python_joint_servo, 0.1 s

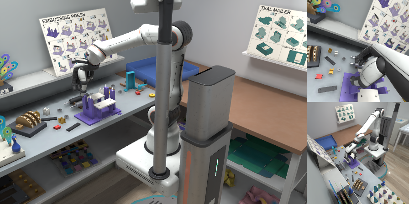R joints -12 -13 128 -30 33 40, 555 95 160, 8 16 -98, 96 -29 3, 58, tips 21 26 177, 34 106 178, 9 105 178, -14 57 94, -31 56 85. Torso joints 401. Base. Camera -752 971 889, 60 -66 -46, -73 -68 2
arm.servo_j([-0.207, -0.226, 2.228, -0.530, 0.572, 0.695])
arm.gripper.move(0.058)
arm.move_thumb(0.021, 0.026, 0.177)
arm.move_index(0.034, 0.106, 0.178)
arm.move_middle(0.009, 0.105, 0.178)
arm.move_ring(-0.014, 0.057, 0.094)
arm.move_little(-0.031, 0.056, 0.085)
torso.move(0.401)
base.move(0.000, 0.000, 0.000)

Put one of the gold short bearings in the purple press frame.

arm.servo_j([-0.318, -0.221, 2.233, -0.803, 0.667, 1.091])
arm.gripper.move(0.040)
arm.move_thumb(0.021, 0.035, 0.177)
arm.move_index(0.034, 0.094, 0.178)
arm.move_middle(0.009, 0.094, 0.178)
arm.move_little(-0.030, 0.056, 0.085)
